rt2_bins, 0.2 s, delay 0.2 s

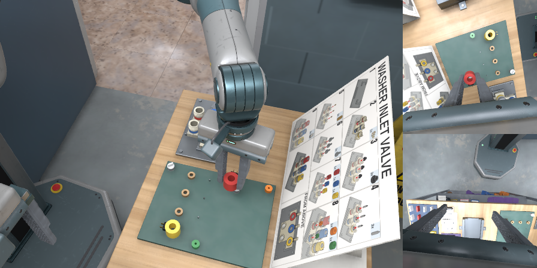R 475 -278 238, 0 0 -100, 0 100 0, 128. L 685 69 111, 1 0 -100, -100 5 -1, 31. Camera 777 -346 776, -23 59 -78, 93 36 0

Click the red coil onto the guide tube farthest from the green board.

0 128 128 128 128 128 128 0 112 162 129 128 129 76 254
